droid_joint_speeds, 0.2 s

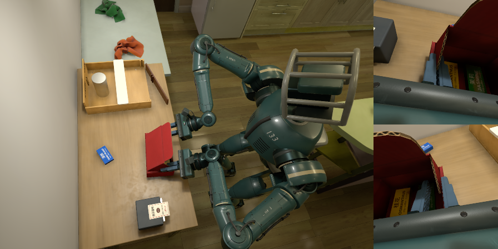R joints 109 25 -122 128 -155 83 119, 498 -78 900, 90 2 -43, 3 -100 1, 22. L joints 93 31 -109 126 -164 87 105, 508 81 889, 91 -2 -42, -3 -100 -1, 2. Torso joints 277. Base. Camera 582 374 1817, -18 -46 -87, -98 13 14

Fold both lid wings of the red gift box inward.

[0.14, 0.00, 0.10, 0.37, 0.18, 0.29, 0.09, 0.80, -0.01, 0.00, 0.00, 0.00, -0.01, 0.00, 0.00, 0.97, 0.002, 0.000, 0.000, 0.00]
